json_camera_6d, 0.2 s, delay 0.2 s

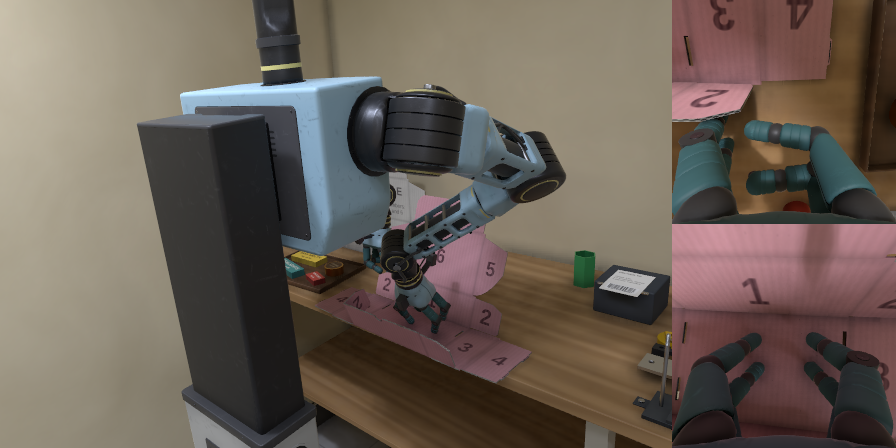R 201 209 1186, 36 70 62, 73 20 -65, 45, tips 19 -31 131, 19 31 131, -19 31 131, -19 -31 131. L 113 138 1430, -1 98 20, -67 -16 73, 26, tips 19 -24 104, 19 -66 131, -19 -66 131, -19 -22 85. Base. Camera 1410, -10 -95 -31
{"right": {"position": [0.201, 0.209, 1.186], "rotation": [0.580, -0.686, 0.439, 0.731, 0.199, -0.653], "gripper": 0.045, "thumb": [0.019, -0.031, 0.131], "index": [0.019, 0.031, 0.131], "middle": [-0.019, 0.031, 0.131], "ring": [-0.019, -0.031, 0.131]}, "left": {"position": [0.113, 0.138, 1.430], "rotation": [-0.742, 0.126, -0.659, -0.671, -0.156, 0.725], "gripper": 0.026, "thumb": [0.019, -0.024, 0.104], "index": [0.019, -0.066, 0.131], "middle": [-0.019, -0.066, 0.131], "ring": [-0.019, -0.022, 0.085]}, "base": [0.000, 0.000, 0.000]}

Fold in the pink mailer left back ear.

{"right": {"position": [0.206, 0.219, 1.192], "rotation": [0.587, -0.691, 0.422, 0.732, 0.230, -0.641], "gripper": 0.046, "thumb": [0.019, -0.031, 0.131], "index": [0.019, 0.031, 0.132], "middle": [-0.019, 0.038, 0.134], "ring": [-0.019, -0.031, 0.131]}, "left": {"position": [0.112, 0.141, 1.430], "rotation": [-0.745, 0.125, -0.655, -0.667, -0.159, 0.728], "gripper": 0.026, "thumb": [0.019, -0.024, 0.104], "index": [0.019, -0.067, 0.131], "middle": [-0.019, -0.066, 0.131], "ring": [-0.019, -0.022, 0.085]}, "base": [0.000, 0.000, 0.000]}
